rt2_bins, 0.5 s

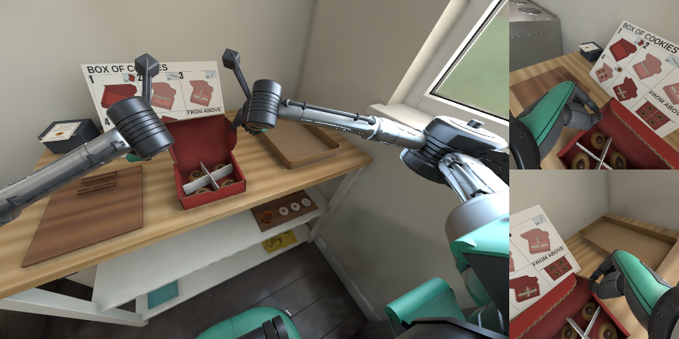R 572 -136 169, 53 46 -71, 58 -81 -9, 0, tips 15 40 124, 16 52 126, 7 45 62, -11 42 56, -22 41 51. L 552 54 167, 61 -37 -70, -43 -90 10, 0, tips 17 -38 125, 17 -51 125, 7 -45 63, -10 -43 56, -22 -42 51. Base. Camera 144 -30 432, 66 -27 -70, -34 -94 5

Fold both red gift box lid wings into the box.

0 128 139 128 141 128 132 255 128 128 128 128 128 128 128 128 128 128 128 128 128 128 128 130 117 129 116 125 122 255 127 128 127 128 128 128 128 128 128 128 128 128 128 128 128 128 128 128
